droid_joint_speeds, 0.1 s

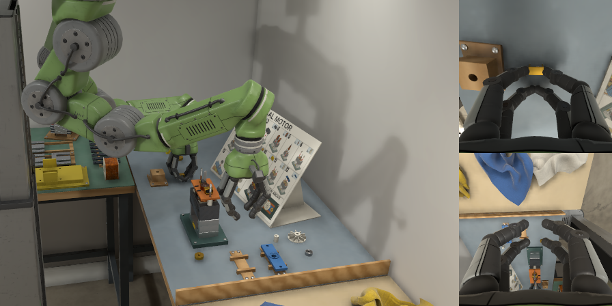R joints 30 -34 93 58 108 162 -102, 391 -375 1075, 0 0 -100, -100 0 0, 20, tips 18 -18 147, 18 18 146, -18 18 147, -18 -18 147. L joints 16 -22 46 64 146 106 -45, 407 294 818, 0 0 -100, 100 9 0, 19, tips 18 18 146, 18 -17 146, -18 -6 146, -18 5 146. Torso joints 828. Base. Camera 18 -1387 1703, 28 86 -42, 96 -28 7

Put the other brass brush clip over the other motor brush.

[0.00, -0.01, 0.00, 0.00, 0.00, 0.00, 0.00, 0.84, 0.000, 0.000, 0.000, 0.000, 0.000, 0.000, 0.000, 0.000, 0.000, 0.000, 0.000, 0.000, -0.02, -0.19, 0.30, 0.18, -0.21, 0.42, -0.14, 0.97, 0.000, 0.000, 0.000, 0.000, 0.000, 0.000, 0.000, 0.000, 0.000, 0.000, 0.000, 0.000, 0.000, 0.000, 0.000, 0.00]
